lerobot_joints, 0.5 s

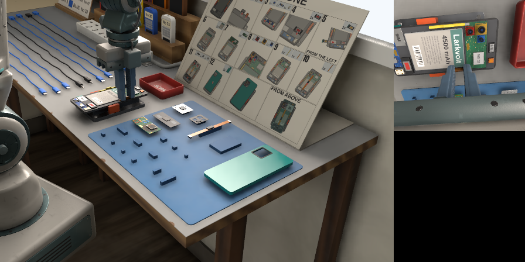R joints 15 2 12 130 0 48 105, 397 -18 39, 1 0 -100, 95 -31 1, 13. Torso joints 389. Camera -329 -668 509, 73 46 -50, 55 -84 3
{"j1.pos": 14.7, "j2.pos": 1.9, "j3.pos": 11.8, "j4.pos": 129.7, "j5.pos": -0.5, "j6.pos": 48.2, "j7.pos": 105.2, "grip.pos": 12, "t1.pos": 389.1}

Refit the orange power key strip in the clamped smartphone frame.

{"j1.pos": 14.6, "j2.pos": 1.8, "j3.pos": 11.7, "j4.pos": 129.7, "j5.pos": -0.5, "j6.pos": 48.4, "j7.pos": 105.2, "grip.pos": 25, "t1.pos": 388.9}
